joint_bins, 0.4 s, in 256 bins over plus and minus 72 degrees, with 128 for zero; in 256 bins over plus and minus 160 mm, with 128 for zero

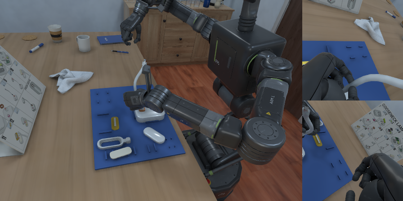R joints 122 56 -90 112 -87 69 -153, 498 -179 249, -1 1 -100, 85 53 0, 10, tips 18 29 106, 18 64 108, 6 44 74, -10 40 66, -22 39 59. L joints 88 48 -84 101 109 -37 57, 519 37 130, -36 -82 -44, -91 21 34, 0, tips 17 -36 105, 19 -55 108, 7 -45 62, -10 -43 56, -22 -42 51. Torso joints 178. Base. Camera 679 696 626, -26 -74 -62, -96 27 8

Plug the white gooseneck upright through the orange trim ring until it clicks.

128 128 128 128 128 128 128 28 128 128 128 128 128 128 128 128 128 128 128 128 128 128 128 116 137 132 149 57 144 211 0 128 128 128 128 128 128 128 128 128 128 128 128 128 128 128 128 128 128 128
